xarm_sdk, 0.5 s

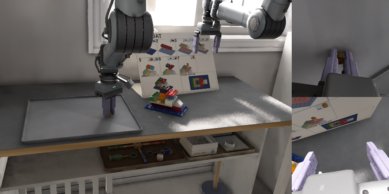R 486 -246 210, 0 0 -100, 0 -100 0, 94. L 295 237 22, 0 0 -100, 55 -83 0, 14. Base. Camera -666 417 486, 88 -30 -38, -30 -95 6
right.set_servo_cartesian([485.6, -246.2, 209.6, 180.0, 0.0, 0.0])
right.set_gripper_position(850)
left.set_servo_cartesian([295.0, 237.3, 22.1, 179.9, 0.1, 33.6])
left.set_gripper_position(129)
base.move(0.0, 0.0, 0.0)

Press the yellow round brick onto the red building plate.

left.set_servo_cartesian([297.9, 190.9, 83.8, 179.9, 0.1, 33.6])
left.set_gripper_position(0)
base.move(-0.1, 0.2, 0.0)
